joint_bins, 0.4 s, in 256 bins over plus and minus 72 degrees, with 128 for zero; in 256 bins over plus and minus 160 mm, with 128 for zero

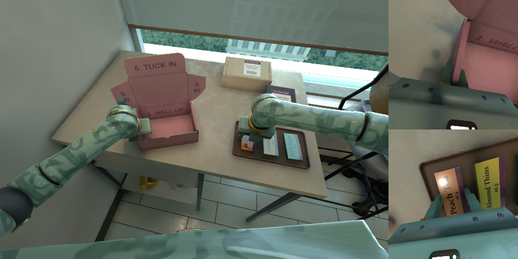R joints 59 46 -83 101 78 -88 102, 449 -238 18, 17 -5 -98, -28 -96 0, 52. L joints 35 30 -52 100 49 -96 86, 503 176 29, 46 4 -89, 10 -99 1, 9. Torso joints 416. Base. Camera 114 -5 582, 57 -4 -82, -7 -100 0

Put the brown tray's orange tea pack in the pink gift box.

136 132 130 138 140 116 134 117 128 128 128 128 128 128 128 12 128 128 128 128
